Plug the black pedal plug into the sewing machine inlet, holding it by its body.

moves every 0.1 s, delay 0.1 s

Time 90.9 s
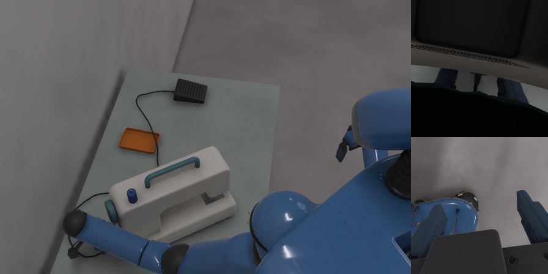C551 R627851517499599511591497542094e633822437 L429860435536591518545500411053e482802393

L479482490501500501500
L474480490503499503505
L475478499506498507500
L479477507509498511503
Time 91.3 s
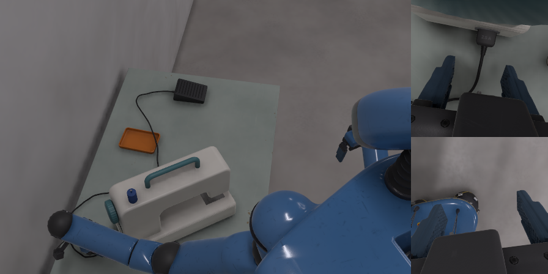C551 R627851517499599511591496542094e633822437 L417850432528592525546510412066e476798391

L483477511510498512500
L483476512511498512500
L483475513511498512500
L483477511510497512500
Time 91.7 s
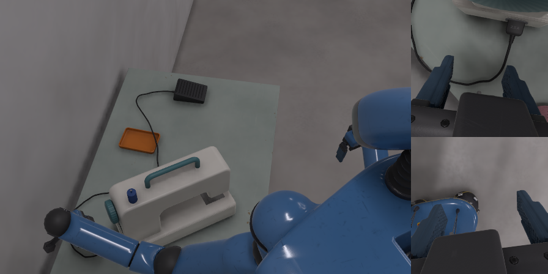C551 R627851517499599511591497542094e633822437 L410839438510591541545532417066e478800389

L486482509509498510500
L491487506506499506500
L496493503503499503500
hold
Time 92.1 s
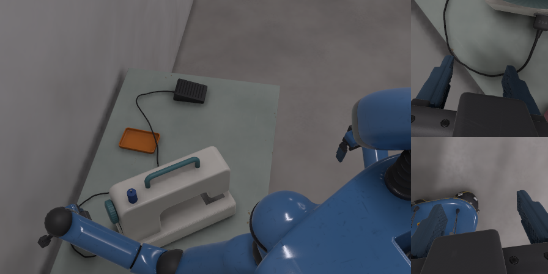C551 R627851517499599511591497542094e633822437 L406834440502588548543542421066e479801388

hold
hold
hold
hold
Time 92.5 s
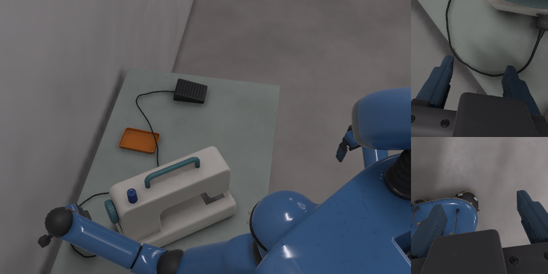C551 R627851517499599511591497542094e633822437 L406834440502588548544543421066e479802388

hold
hold
hold
hold
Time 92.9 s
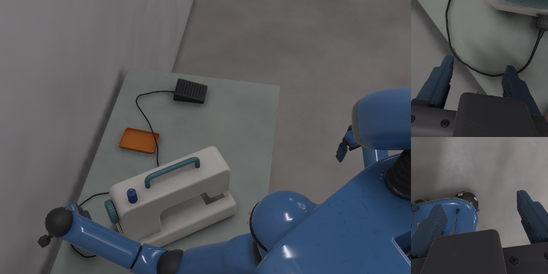C551 R627851517499599511591497542094e633822437 L407834440502588548544542421066e479802388

done
